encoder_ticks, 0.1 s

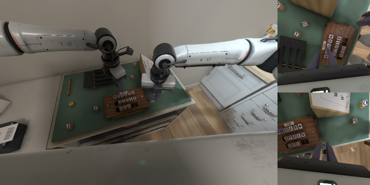R joints 89 33 -97 115 -94 84 -88, 381 -101 79, 0 0 -100, -17 -99 0, 20. L joints 99 23 -107 94 -83 75 12, 467 78 93, 1 -1 -100, -84 -54 -1, 29. Torso joints 355. Base. Head -5 56. Camera 141 -6 512, 56 -4 -83, -8 -100 0
3064,2423,943,3357,981,2999,1048,20,3178,2311,829,3121,1105,2906,2183,29,355,0,0,2048,1996,2687

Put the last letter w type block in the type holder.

3055,2378,955,3334,979,3003,1275,14,3156,2240,832,2924,1121,2910,2300,29,355,0,0,2048,1997,2687
